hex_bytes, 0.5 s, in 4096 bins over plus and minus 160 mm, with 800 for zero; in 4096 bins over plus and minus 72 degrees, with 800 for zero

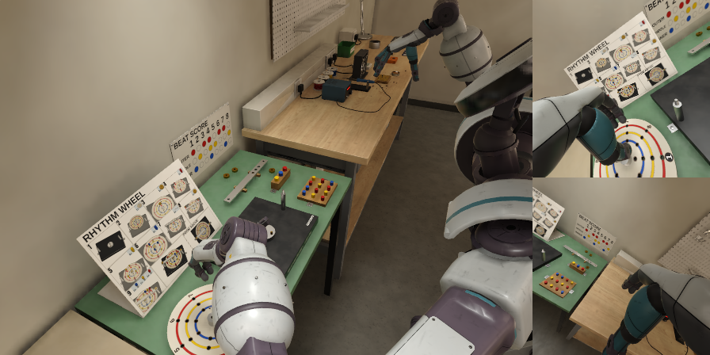R 475 492 1296, 0 100 0, -89 0 46, 119, tips 21 -14 152, 30 130 154, 6 130 155. L -163 778 604, 0 100 0, 89 0 -46, 42, tips 21 -27 153, 33 -90 155, 9 -89 154. Base. Camera 923, -2 60 80, 100 4 0

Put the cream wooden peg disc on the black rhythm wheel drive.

8008008008008008000008008008008008008008008008005A2833AA280A7FD802A3F800800800800800800800800800800800800
